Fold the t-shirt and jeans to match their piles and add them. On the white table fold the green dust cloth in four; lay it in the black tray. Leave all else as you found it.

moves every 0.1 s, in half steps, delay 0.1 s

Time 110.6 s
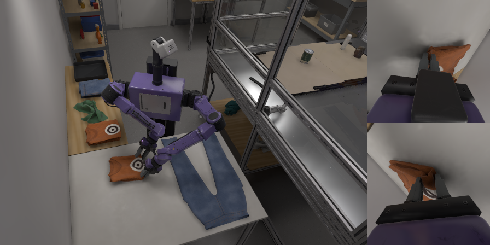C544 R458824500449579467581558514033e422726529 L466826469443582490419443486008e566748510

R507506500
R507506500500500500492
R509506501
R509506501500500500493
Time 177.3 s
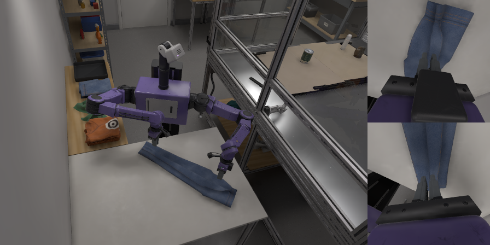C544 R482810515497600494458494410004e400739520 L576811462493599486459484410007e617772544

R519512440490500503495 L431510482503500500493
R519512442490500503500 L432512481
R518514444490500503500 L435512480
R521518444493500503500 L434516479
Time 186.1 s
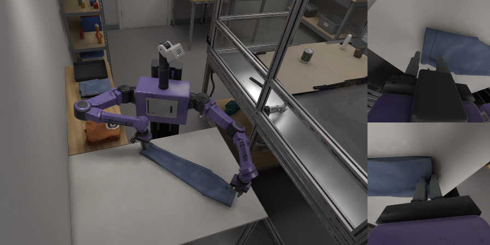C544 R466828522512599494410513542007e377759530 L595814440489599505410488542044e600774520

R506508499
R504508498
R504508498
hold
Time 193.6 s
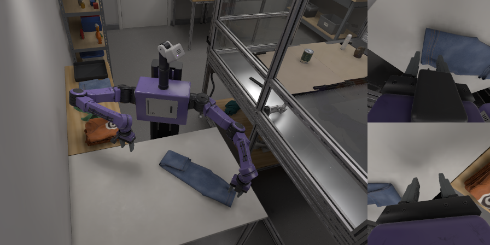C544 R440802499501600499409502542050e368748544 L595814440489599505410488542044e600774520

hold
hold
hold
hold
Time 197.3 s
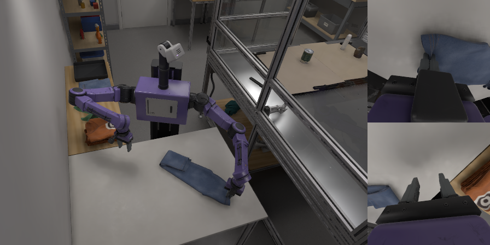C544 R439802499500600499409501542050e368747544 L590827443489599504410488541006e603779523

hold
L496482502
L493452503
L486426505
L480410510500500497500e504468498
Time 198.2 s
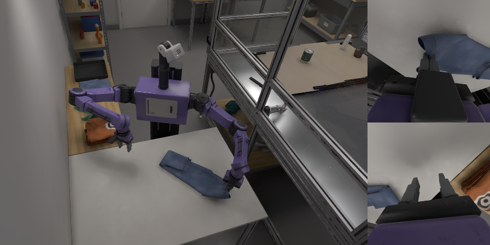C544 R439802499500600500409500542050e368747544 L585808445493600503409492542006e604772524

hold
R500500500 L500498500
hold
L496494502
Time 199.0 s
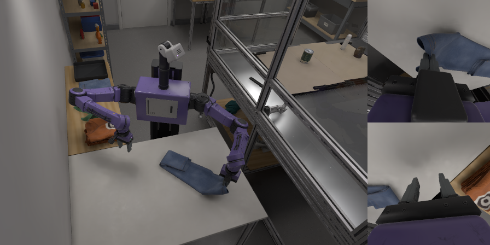C544 R439802499500600500409500542050e368747544 L579800448498600501409497542006e604768524

L429436533493500485500e497472498
L425442535494500488500
L419448537494500488500
L415452539495500486500
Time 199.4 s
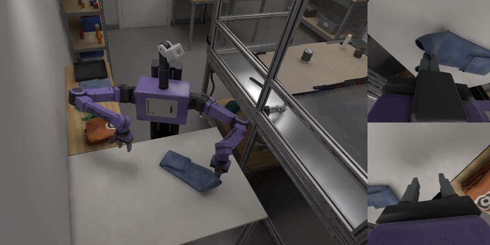C544 R439802499500600500409500542050e368747544 L567790453506600497409507541006e604763523

L411460542495500486500
L410468543495500486500
L407476544495502486500
L406482545495500486500
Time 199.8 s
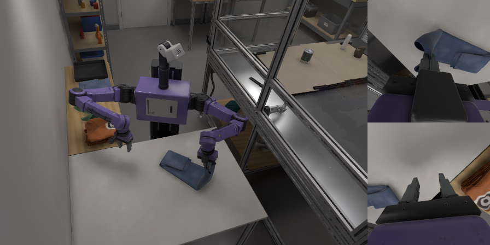C544 R439802499500600500409500542050e368747544 L554784459513599494410514541006e601757521

L404488547495500486500
L403494546494500488500
L406504545494500488500e451468472
L407510544492500487500e445472470
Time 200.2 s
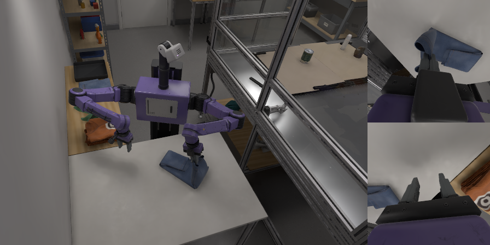C544 R439802499500600500409500542050e368747544 L535783468522597490412524540006e593748517

L410518543493500485500e439476468
L411524542495500486500
L415532539495500486500
L419538537494500488500
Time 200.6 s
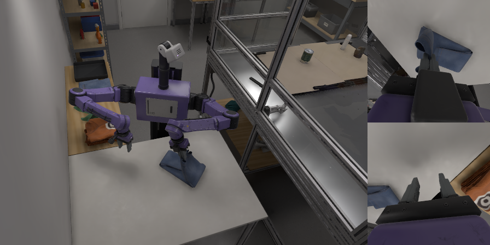C544 R439802499500600500409500542050e368747544 L520786475530594487414533539006e582744511

L424544536494502488500e428494473
L429550533494502488500e430500474
L436556530492502487500e427508474
L440560528492500487500e428510477
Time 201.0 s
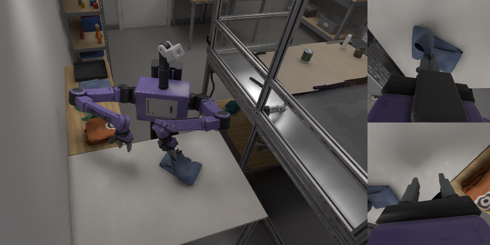C544 R439802499500600500409500542050e368747544 L508795481537591483417541538006e570743507

L448564524493500485500e429516478
L455566522494500488500
L464570519497500490500
L471574516496500495500
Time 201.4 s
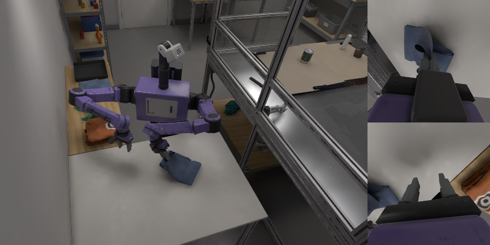C544 R439802499500600500409500542050e368747544 L500806484544587480421549537006e558746503

L480576510e469550485
L485572507e485554487
L493552503
hold
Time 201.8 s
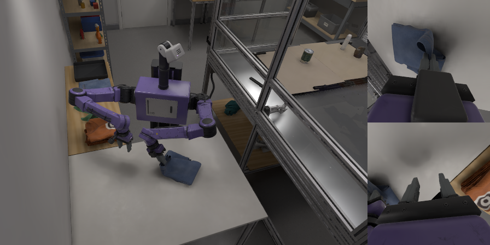C544 R439802499500600500409500542050e368747544 L497818486545587479421550536006e554754501

hold
hold
hold
R491498506 L499494502505500511500
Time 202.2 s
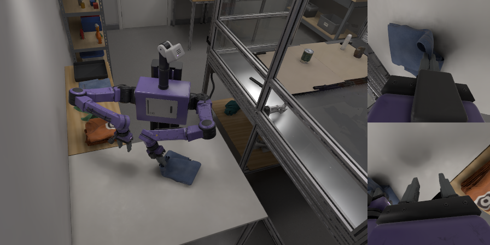C544 R439802499500600500409500542050e368747544 L497819486545587479421550536006e554754501

R481496513 L496486502510500520512
R472492519 L493484503513500529500
R471492523 L491486506517500532504e553536501
R469492522 L485490507515500533500
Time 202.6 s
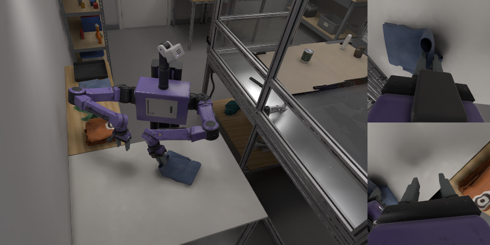C544 R435801501500600499409501542050e365748549 L496817486533593485415536539022e561757501

R470492521 L480494510515500533500
R470494521 L465498517515500533500
R472494522 L451498526517500535500
R479496515 L441498527517500535500e506544499
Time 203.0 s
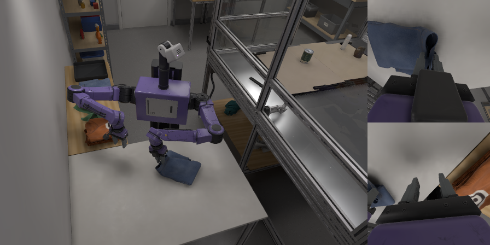C544 R431800504500600499409501542050e363749553 L492816488516598493411518541022e566762502

L442492522517500535503e504544501
L447476516514500532500e500530500
L456454510512500528505e500512500
L472444504509500521500
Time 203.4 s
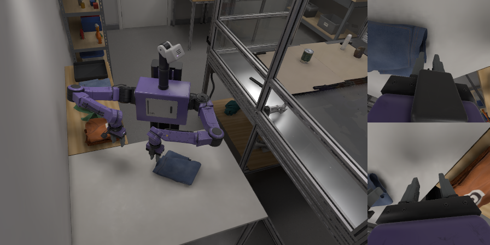C544 R429800506500600500409500542050e361751556 L481813492495600502409494542030e566769502

L490442497507500515505
L510446483505500511500
L526448472504500508505
L545450458504500508500e539490511
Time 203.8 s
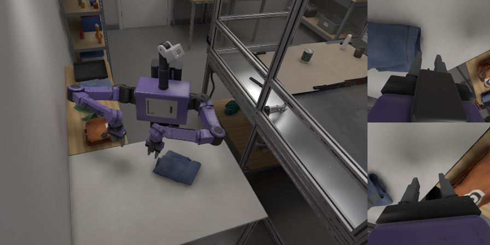C544 R428800506500600500409500542050e361751556 L481803490487599506410486541040e569766502

L557454455503500507500e542490513
L547470465e536496511
Le520496507
L506496495
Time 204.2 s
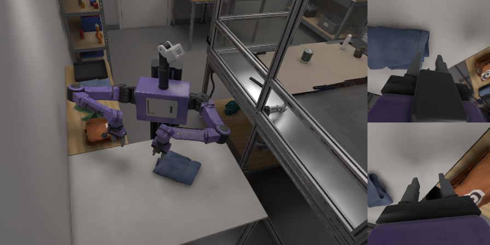C544 R429800506500600500409500542050e361750556 L489797484484598507411482541040e575765504

hold
hold
R543498502497500493504 L544500497502500504507
R586500503494500488509 L585500495504500508513e580520533
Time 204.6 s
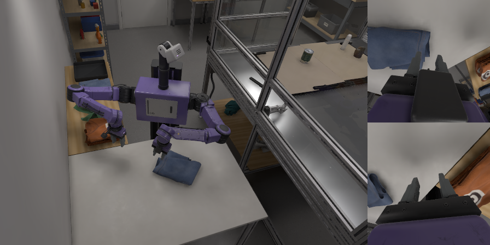C544 R429800506500600500409501542050e361751556 L489797484484598507411483541040e575765504

R621502504491500481500 L619502492506500512500
R629502502490500480505e532496435 L625504491508500513507e604530558
R622504499491500479500 L617508491508500513500e595524564
R613506498491500479504 L605508492506500512506e580524563
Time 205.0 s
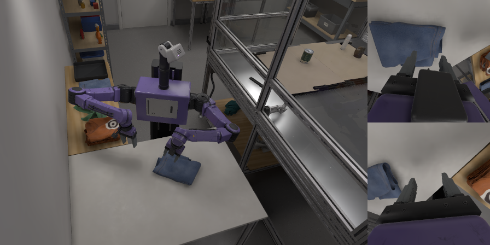C544 R447800506510599495410511542064e366749548 L508797483477597510412475540060e590768511

R605508495492500477500 L596510490506500512500
R604508493489500477505 L591510490506500512507
R597512492489500477500 L584514489508500513500
R594514489489500477504 L575516488506500512506
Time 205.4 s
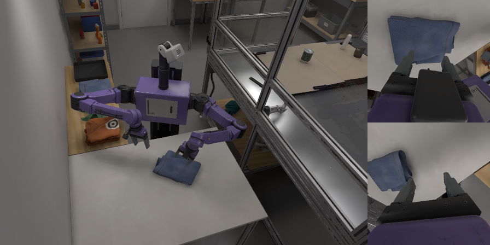C544 R465802505522597489412524541073e372749537 L524799481470594514414467539073e602772522

R587514486489500477500 L567516486506500512500e531512539
R583516484491500479503 L559522486506500512500
R577522482491500481500 L553532484
R574532480492500484500 L547548482504500505500
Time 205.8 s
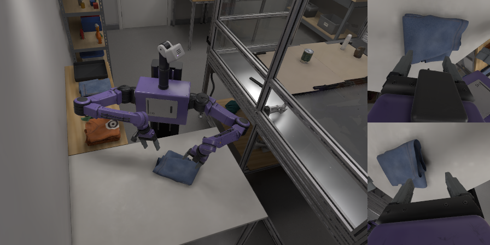C544 R482805503534593484416538539080e380752528 L536803479462591517417458538079e610774531

R562552479 L537568483
R548574481 L527586487
R531592485 L516596492e505532516
R515596493 L507592497e500534510
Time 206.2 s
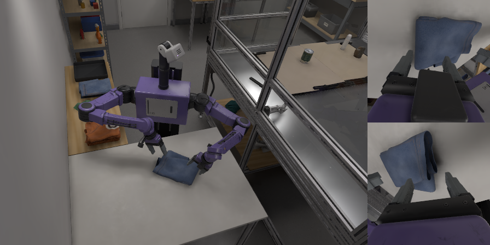C544 R491815499538591482418542538080e387757522 L542816476461590518418457537079e611777534

R504570498 L500564500
hold
R499510502
hold
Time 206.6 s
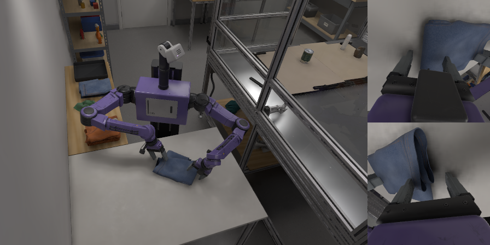C544 R491824499538591482418542538080e388761521 L542824476462591518418458537079e611781535

hold
R504504498500500500492 L497502500500500500493
R505504496500500500483 L493504503499500502484
R509506494 L490504503
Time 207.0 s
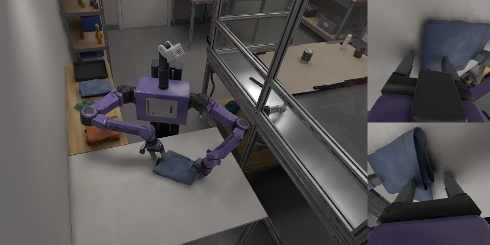C544 R492824499538591482418542538063e389762520 L541824476461591518418458538063e611781535

R509504494500500500492 L489504505500500500492
R511506495 L491504506
R509506494500500500491 L489506505500500500491
R511506495 L489506505
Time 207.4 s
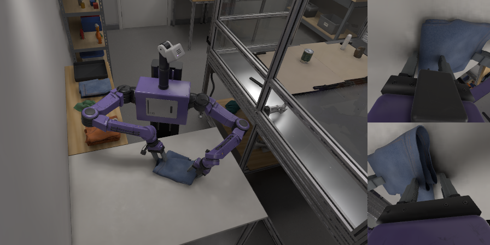C544 R493825498538591482418542538046e390762519 L540825477461591518418458538046e611781534

R511506495500500500490 L489506505500500500490
R511506495 L488504506500500500490
R509506494500500500490 L488504506500500500490
R509506494500500500490 L488504506500500500490
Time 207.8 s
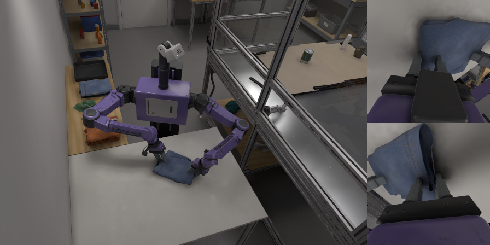C544 R495826497538591481418543538027e392763518 L538826478461591518418458538035e610781534

R510506497 L489506505
R507506497
L496504502500500500503
hold
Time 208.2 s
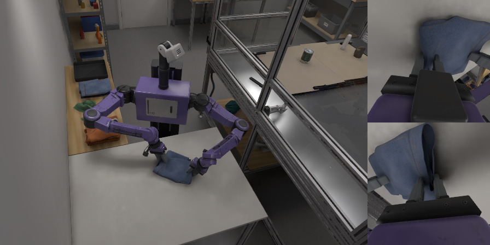C544 R496826497538590481418543538027e393763518 L537827478462591518418458538030e610782534

R501504498501500498503
L500500500500500500497
R501504498500500500497
hold
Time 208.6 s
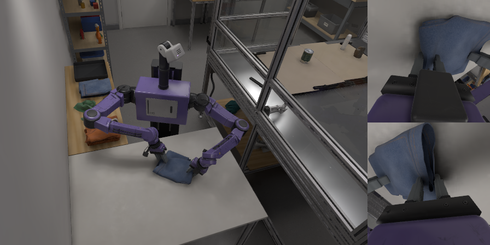C544 R496826497539590482418543538030e393763518 L537827478462591517418458538027e610782534

hold
R500502500502500501500
hold
hold
L500500500502500501503
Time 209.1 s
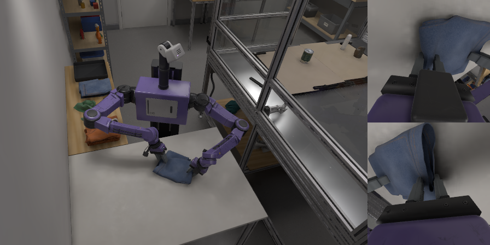C544 R496826497539590482418543538028e393763517 L537827478462591517417458538027e610782534

hold
L500502500500500500497
hold
hold
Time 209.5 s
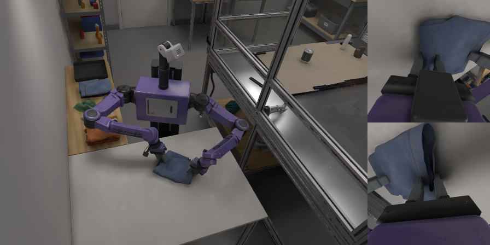C544 R496826497539590482418543538028e393763517 L537827478461591518418458538028e610782534

hold
R504506498500500500490 L496502502500500500490
R508508496500500500490 L493504503502500501490
R509508494500500500490 L489506505502500501491
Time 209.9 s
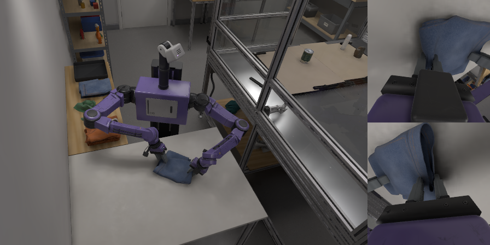C544 R497826497539590482418543538023e393763517 L537827478462591517418458538019e610782534

R509510494 L489506505
R508510496
L494504501
hold
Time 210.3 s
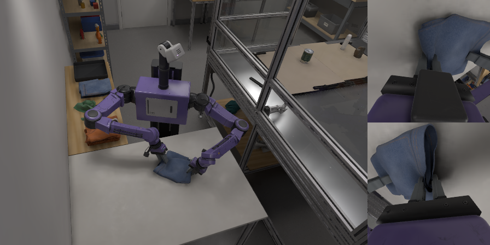C544 R498827496539590481418543538020e394763517 L535827479461590518418457537015e610782534

R502510497502500501490 L498504499500502500490
hold
R501510498502500501490 L498502499500500500493
R501510498502500501490 L498502499500500500493
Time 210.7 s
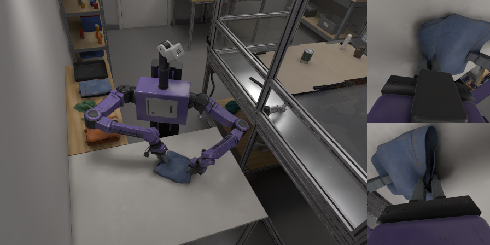C544 R498826496539590481418543538018e394763517 L535827479461591518418457538014e610782534

R503510500502500501491 L500502497500500500493
R503508500 L501502498
R503508500502500501492
R503508500502500501492
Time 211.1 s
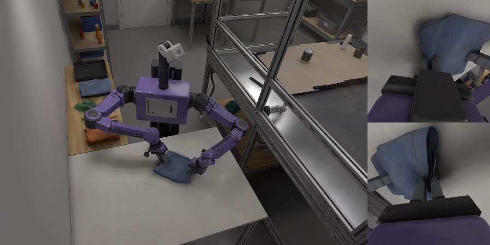C544 R498826496539590481418543538016e394763517 L535827479461590518418457538013e610782534

R503510500502500501492 L498502499
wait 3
R501510498
hold
hold
R501500498 L501492498
R500492500 L501484498
